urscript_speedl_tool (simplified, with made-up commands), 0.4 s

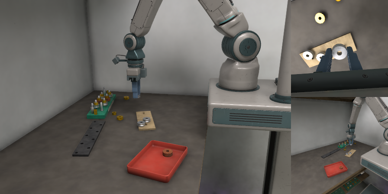R -49 347 1119, 0 100 0, 22 0 97, 31. Base. Camera 1252, -1 31 95, 100 3 0

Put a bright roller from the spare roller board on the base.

speedl(in_tool([0.222, 0.001, -0.004, 0.00, -0.02, -0.19]), a=5)
rq_move(194)
set_base([0.000, 0.000, 0.000])
